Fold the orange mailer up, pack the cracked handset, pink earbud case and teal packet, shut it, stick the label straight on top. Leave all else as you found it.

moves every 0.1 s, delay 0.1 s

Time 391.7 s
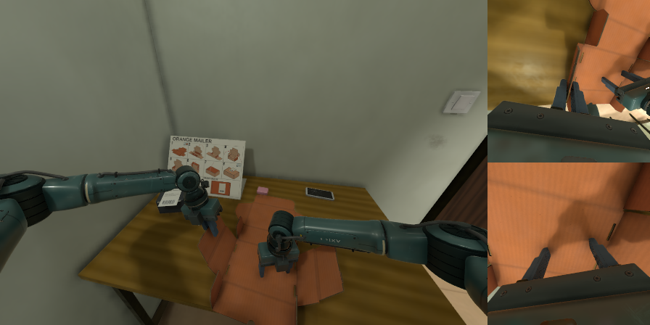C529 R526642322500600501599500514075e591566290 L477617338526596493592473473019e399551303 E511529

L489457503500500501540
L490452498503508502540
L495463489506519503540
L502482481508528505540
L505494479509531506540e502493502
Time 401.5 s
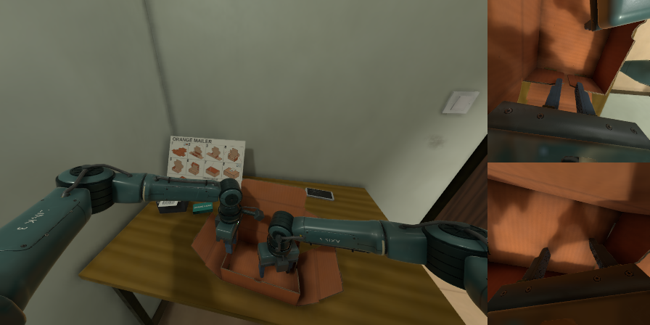C529 R526642322500600501599500515075e590566290 L492627333499600495472495404026e422553316 E511529

R502484499499500500475
R502459499
R500439502
R501436501
R503438501500501500500
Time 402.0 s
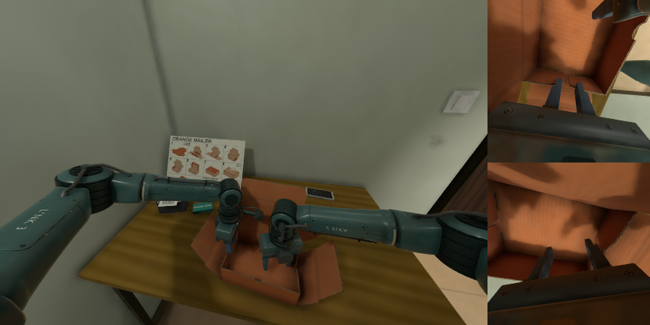C529 R527625322500600501599500515052e594555290 L492627332499600495472495404025e422553316 E511529

R509442501500502500500
R526457499501506500500
R544473497503511500500
R557489496504514501500e545490466
R561499496504514501500 Le501502500
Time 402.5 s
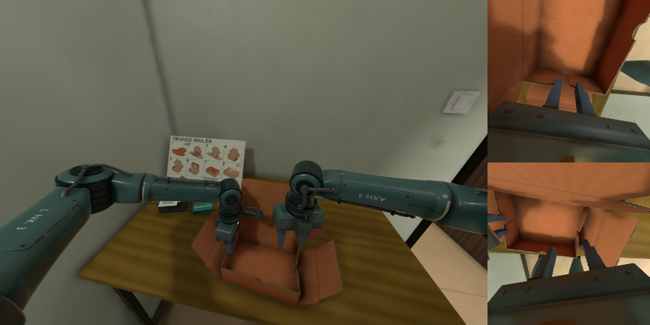C529 R540602321499600504600500504050e609544281 L492627332499600495472495404025e422553315 E511529

R561504496504514501500
R560506496504515501500
R560510496506515502500
R554516498508514503500
R533533500511510504500
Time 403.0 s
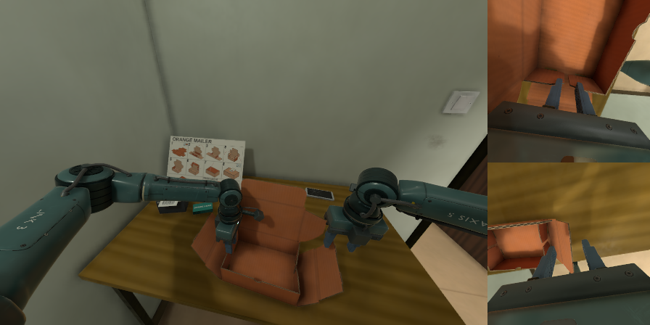C529 R571605319498599514597505478050e628547257 L492627332499600495472495404025e422553316 E511529

R507545503514506504500
R482529507514503505500
R466503510513502506500
R460490513513502508500
R461492512512502509500
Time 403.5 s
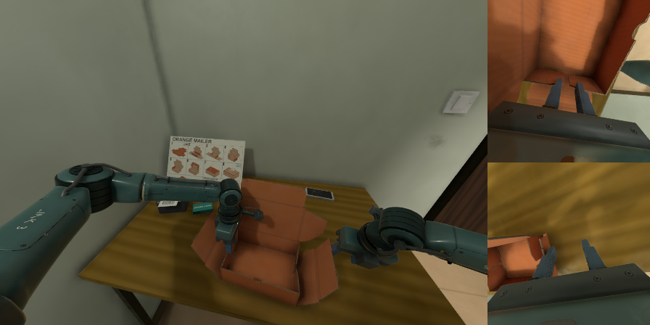C529 R568615321491592537594521472050e629553253 L492627333499600495472495404026e422553316 E511529

R460498512512502510500
R459504513512503510500e490514516
R464509511509502511500
R473514508505501511500
R482520506502500507500
